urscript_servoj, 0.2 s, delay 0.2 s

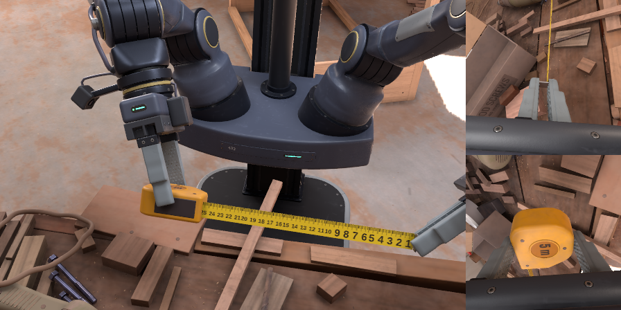R joints 7 38 42 68 -41 54 -64, 651 -73 934, 53 34 -78, -83 0 -56, 70. L joints 13 44 5 41 30 77 58, 685 232 941, 39 -72 -57, -83 0 -56, 10. Torso joints 299. Camera 1153 89 1408, -77 -13 -62, -18 98 2
servoj([0.1192, 0.6621, 0.7261, 1.1887, -0.7145, 0.9408, -1.1226]) # right
rq_move(94) # right
servoj([0.2248, 0.7696, 0.0891, 0.7069, 0.5263, 1.3415, 1.0175]) # left
rq_move(232) # left
set_torso([0.299])

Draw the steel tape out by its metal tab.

servoj([0.1249, 0.6606, 0.7306, 1.1899, -0.7084, 0.9378, -1.1237]) # right
rq_move(117) # right
servoj([0.2191, 0.7654, 0.0871, 0.7174, 0.5233, 1.3270, 1.0175]) # left
rq_move(255) # left
